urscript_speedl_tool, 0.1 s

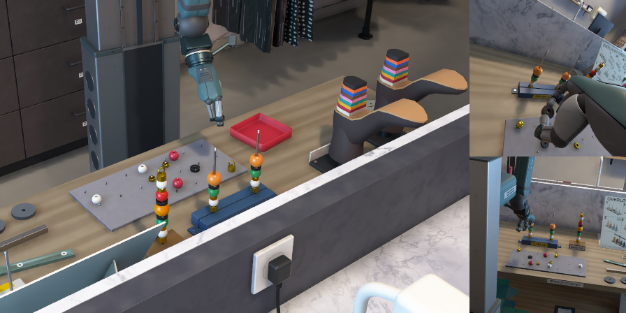R 2 916 1574, 25 97 2, 8 0 -100, 9, tips 18 30 106, 18 64 108, 6 44 64. Base. Camera 1048, 2 54 84, 100 -4 0

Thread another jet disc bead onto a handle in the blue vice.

speedl(in_tool([0.125, 0.180, -0.105, 0.02, 0.00, -0.08]), a=5)
rq_move(255)
set_thumb([0.000, 0.000, 0.000])
set_index([0.000, 0.000, 0.000])
set_middle([0.000, 0.000, 0.000])
set_base([0.000, 0.000, 0.00])
